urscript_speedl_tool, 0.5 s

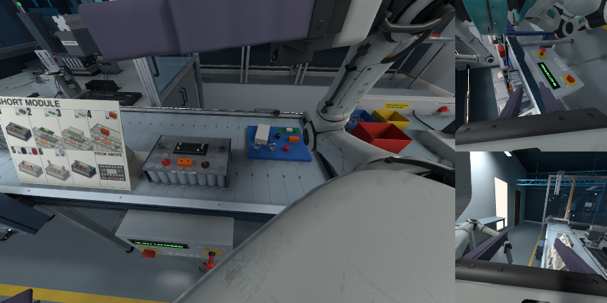R -71 17 175, -98 8 -16, -15 5 99, 128. L -361 388 -5, 71 41 58, -31 91 -26, 44. Base. Head -36 45. Camera 1329, 0 71 71, 100 0 0

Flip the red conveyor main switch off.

speedl(in_tool([0.000, 0.000, 0.000, 0.00, 0.00, 0.00]), a=5) # right
rq_move(0) # right
speedl(in_tool([0.020, 0.249, 0.145, 0.42, -0.53, -0.20]), a=5) # left
rq_move(168) # left
set_base([0.000, 0.000, 0.000])
set_head([0.00, 0.00])
